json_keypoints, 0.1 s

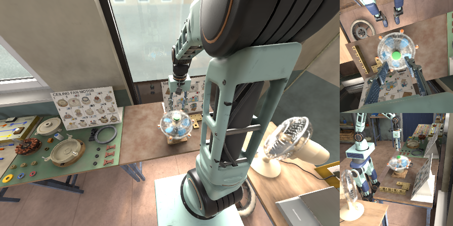R 440 -4 326, 0 0 -100, 0 100 0, 58. Base. Camera -3 121 789, 65 -12 -75, -18 -98 0
{"arm": {"points": [440.3, -4.0, 446.2, 440.0, -42.9, 326.2, 440.0, 34.9, 326.2]}, "base": [0.0, 0.0, 0.000]}

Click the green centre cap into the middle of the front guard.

{"arm": {"points": [440.6, -3.9, 451.2, 440.0, -43.0, 331.2, 440.0, 34.9, 331.1]}, "base": [-0.2, 0.2, 0.000]}
